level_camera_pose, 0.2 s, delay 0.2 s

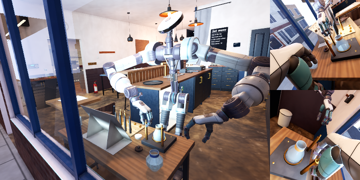R 51 459 938, 2 100 -4, 65 -5 -76, 21, tips 22 37 153, 33 79 154, 9 79 154. L 313 446 709, -26 96 5, 95 26 -19, 68, tips 21 -14 153, 34 -102 155, 9 -102 154. Base. Camera 1338, -1 22 98, 100 6 0
R513615485502600496565495424021t500500500i500500500m500500500 L578612427474596505595526481068t500500500i500500500m500500500 B500500500

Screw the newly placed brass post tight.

R513615484504600498591495458021 L578612427474596506595526481068
